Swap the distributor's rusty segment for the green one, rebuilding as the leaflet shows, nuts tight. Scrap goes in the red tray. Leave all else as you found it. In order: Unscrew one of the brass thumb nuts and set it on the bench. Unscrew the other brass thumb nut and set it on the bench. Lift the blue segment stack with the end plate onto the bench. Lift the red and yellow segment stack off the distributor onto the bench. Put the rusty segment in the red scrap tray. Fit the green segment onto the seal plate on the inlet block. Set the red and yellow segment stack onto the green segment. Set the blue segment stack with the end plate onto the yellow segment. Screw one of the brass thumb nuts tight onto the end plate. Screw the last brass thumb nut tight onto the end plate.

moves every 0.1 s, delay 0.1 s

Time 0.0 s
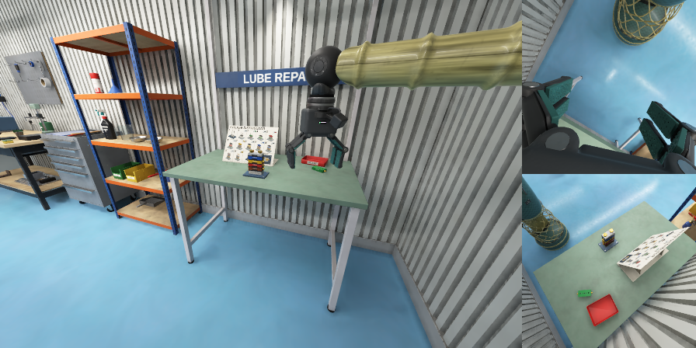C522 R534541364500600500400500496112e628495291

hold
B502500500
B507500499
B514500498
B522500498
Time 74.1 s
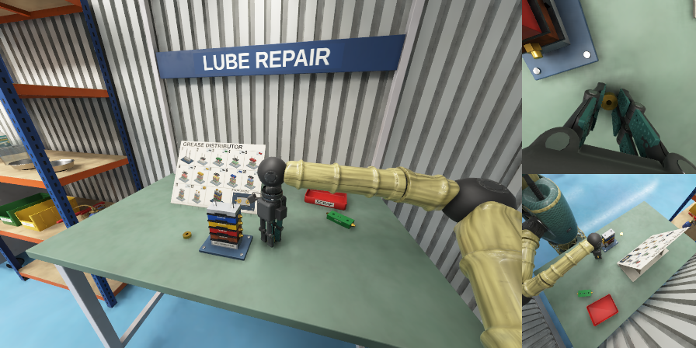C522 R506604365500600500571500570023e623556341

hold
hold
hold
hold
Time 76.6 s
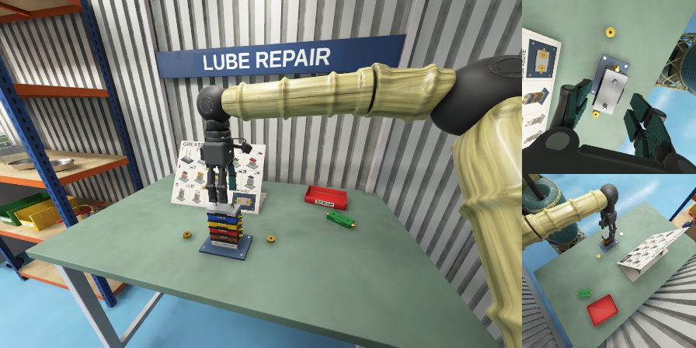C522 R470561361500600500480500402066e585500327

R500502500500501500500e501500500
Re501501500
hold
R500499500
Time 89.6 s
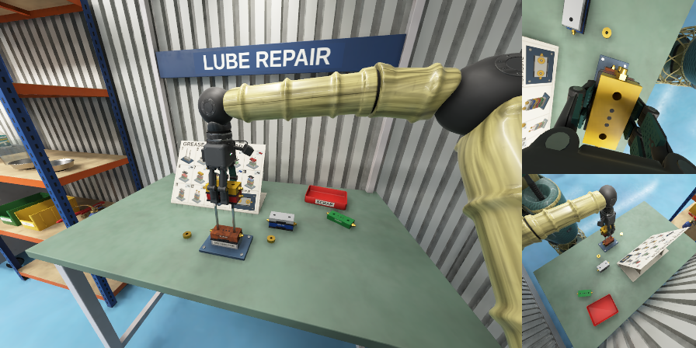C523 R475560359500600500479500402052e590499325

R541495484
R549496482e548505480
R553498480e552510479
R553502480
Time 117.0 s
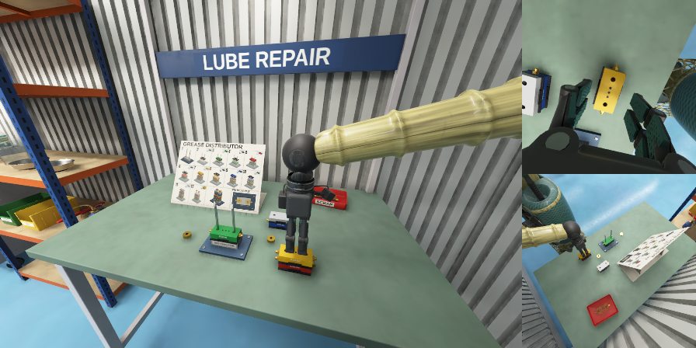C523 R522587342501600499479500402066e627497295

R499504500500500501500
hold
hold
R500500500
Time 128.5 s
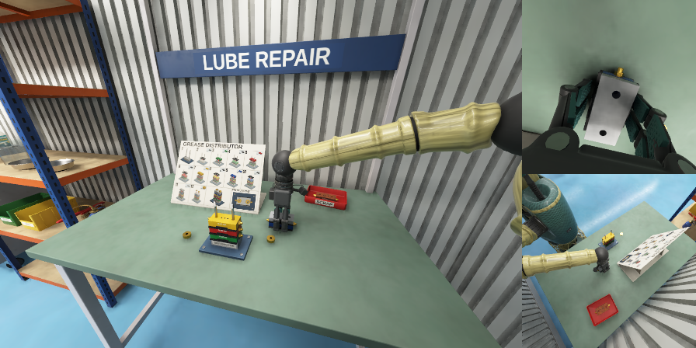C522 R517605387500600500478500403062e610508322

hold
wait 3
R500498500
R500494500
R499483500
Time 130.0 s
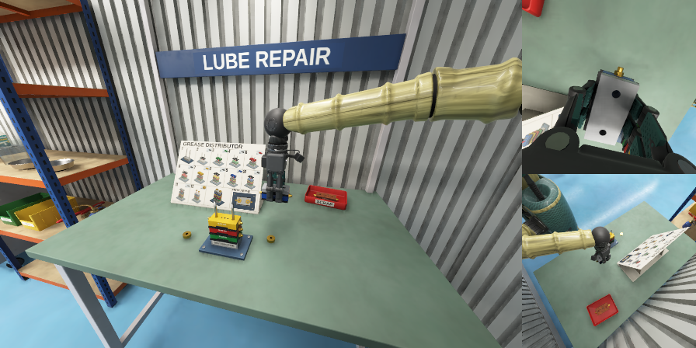C523 R504566380500600500478500402052e602493312

R450475473
R448483473
R448488472e464486500
R454494475
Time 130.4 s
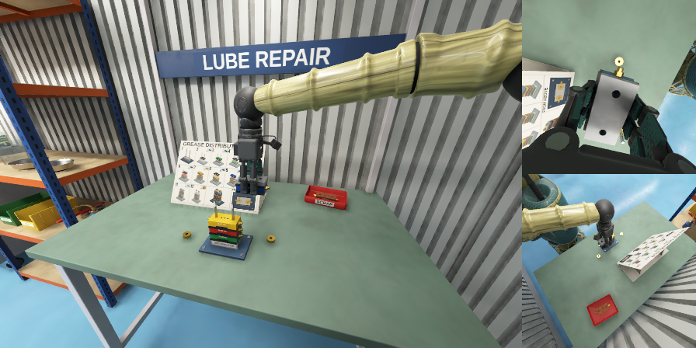C522 R482558368501600500478500402052e587486311

R462499480
R474504486
R485507492
R494506497
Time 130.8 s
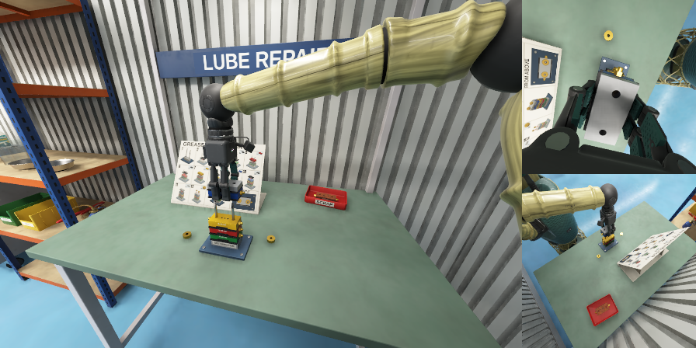C522 R471560361501600500478501402052e578484312

R499502500
hold
hold
R500501499
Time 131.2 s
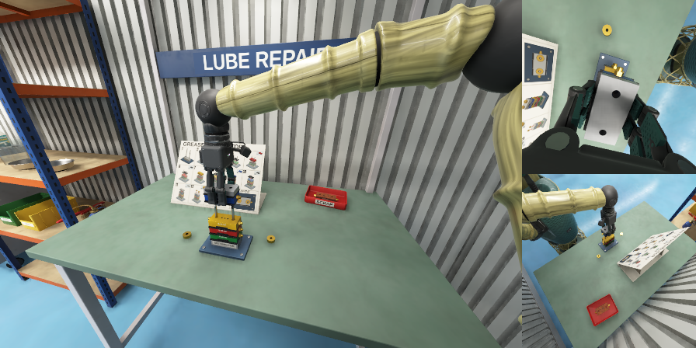C523 R470562361500600500478500402052e577484312

R500505499
R500507499
R500505500
hold
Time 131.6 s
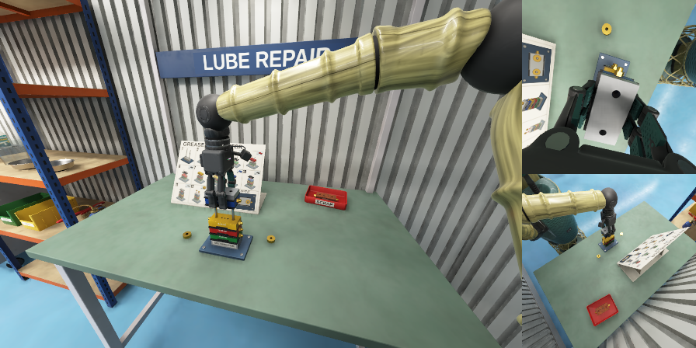C523 R470566361500600500478500402052e577484313

R500498499
Re503503503
hold
hold
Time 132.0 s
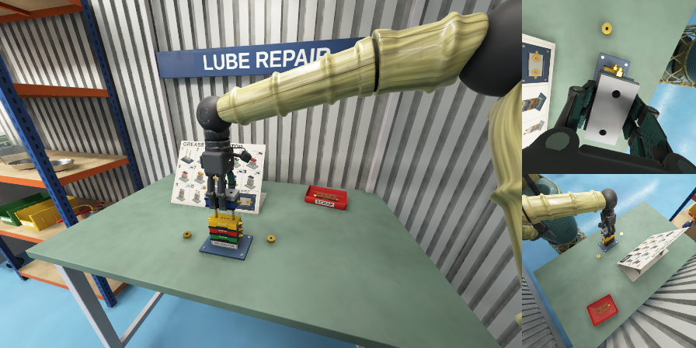C523 R470566361500600500478500402052e578485313

R499504500
R499512500
R500516499
R500515499
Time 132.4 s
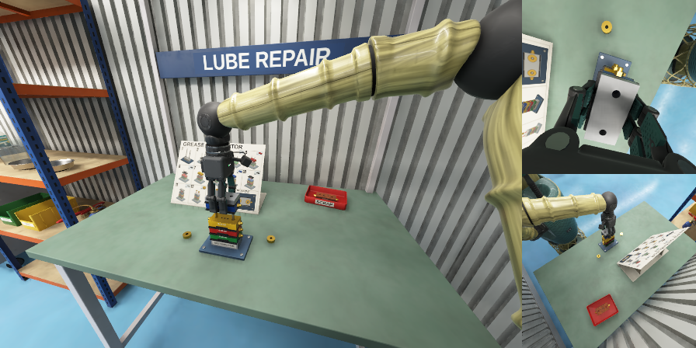C523 R470572361500600500478500402052e577486315

R500514499
R500513499
R500510499
R500506499
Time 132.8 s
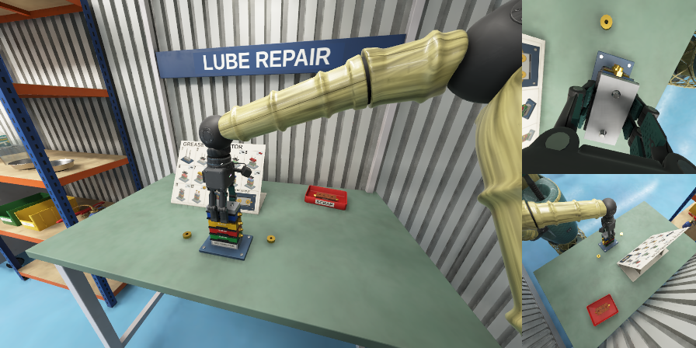C523 R470578361500600500478500402052e577487316

R500502499
hold
hold
R499501499500500500514
hold
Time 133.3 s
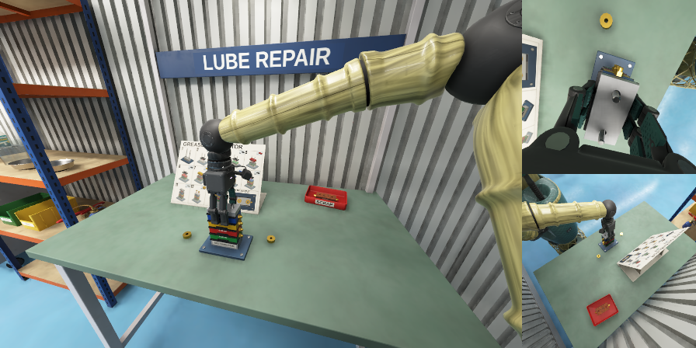C522 R470579361500600500479500402062e576487317

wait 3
R500500500
hold
hold
R500494500
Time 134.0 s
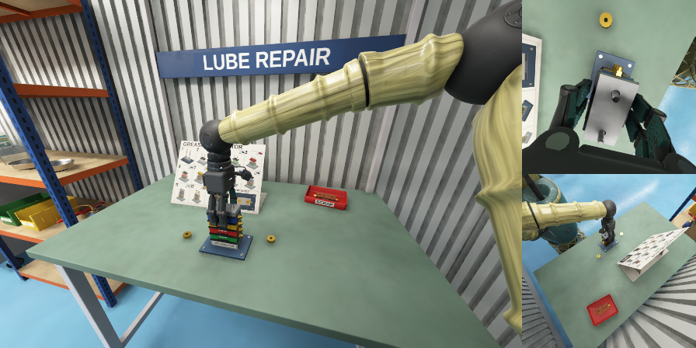C522 R470579361500600500479500402066e576487317

R500488500
R500480500e504498496
R500474500
R500474500
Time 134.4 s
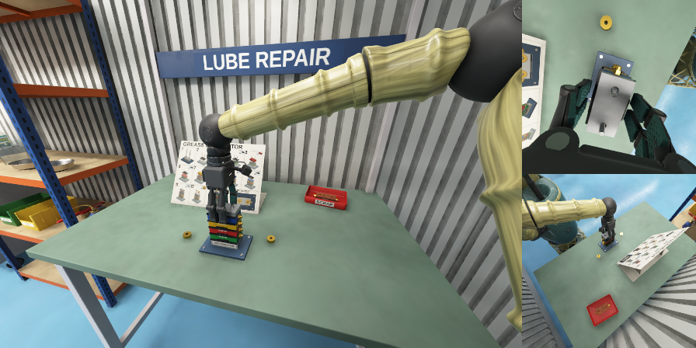C522 R470572361500600500479500402066e577486315

R501477500500499500478
R507482500499494500500
R516484502499488500500
R531486504500480500500e535512502
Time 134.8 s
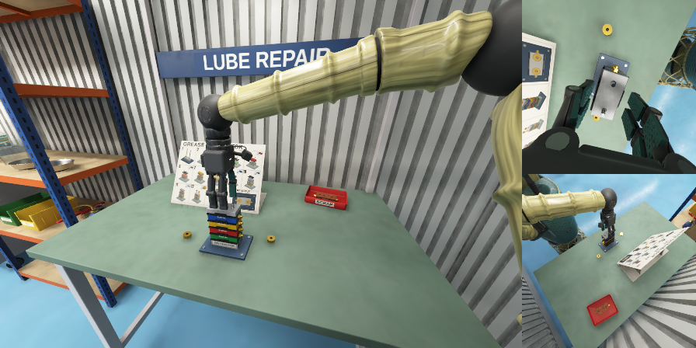C522 R474562361500600500488500401044e582486313

R544489504500473500500e547518503
R551495505500470500500e552523502
R549503505500468500500e549526503
R541519504500463500500e544532509
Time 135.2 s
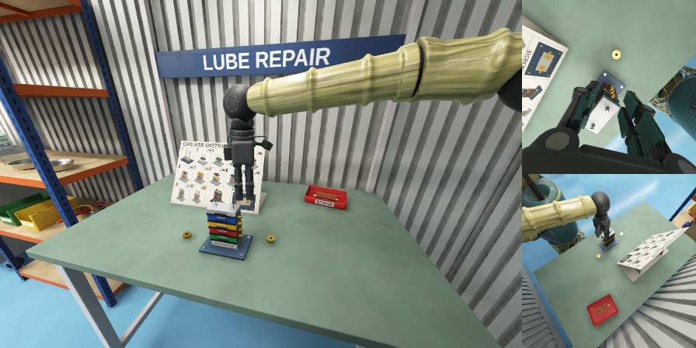C522 R493560363499600500531500405044e603495314

R533536503500460499500e537536514
R524549503500460499500e528538518
R515555502500462500500e521537519
R507551500500467500500e513532518
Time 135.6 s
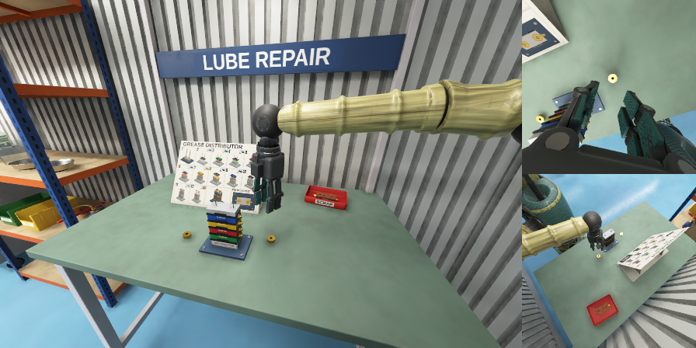C522 R504576365500600500575500434044e616511321

R504544499500473500500e508527516
R501531499500482500500e504519512
R500521500500489500500e502512508
R500512500500494500500e501507504
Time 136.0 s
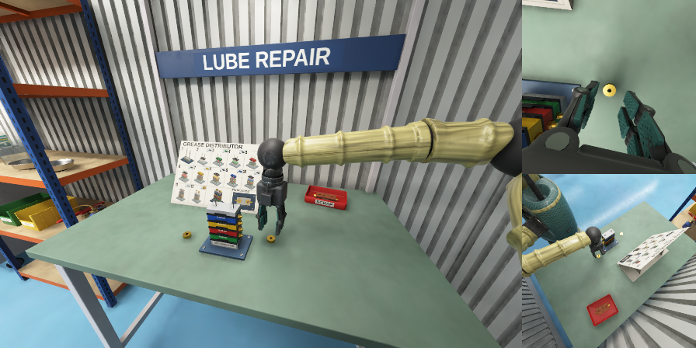C522 R506594365500600500594500466044e618521327

R500506500500497500500e501504502
hold
hold
hold
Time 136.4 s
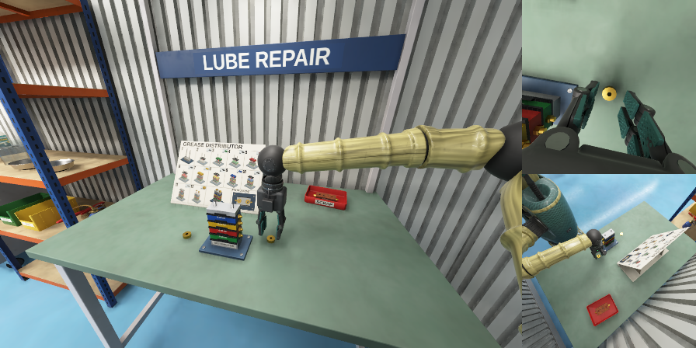C522 R506596365500600500595500469044e619522328

R500509501
R501518502
R500519502
R500515500
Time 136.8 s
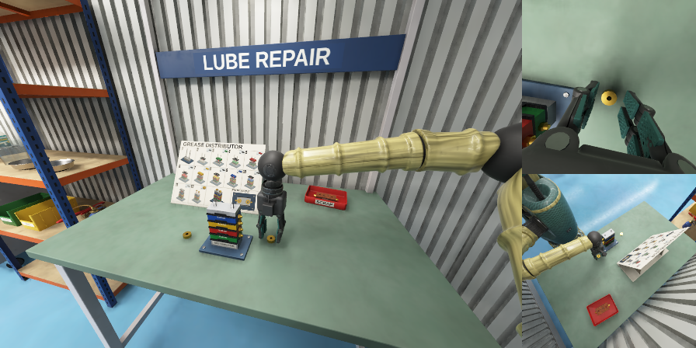C523 R506602366500600500595500468044e618523329

R500508499
hold
hold
R499500500501500500471
hold
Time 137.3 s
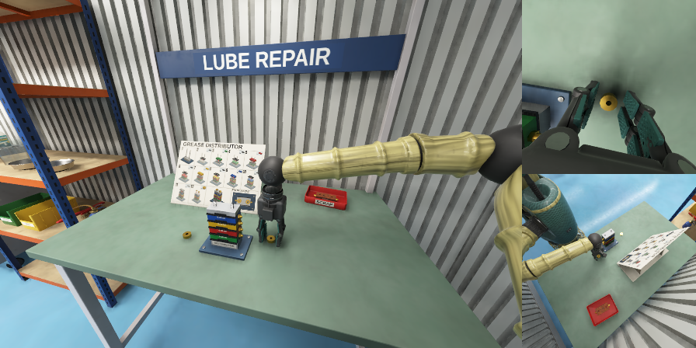C522 R506604366500600500595500468044e618524329

hold
hold
hold
hold
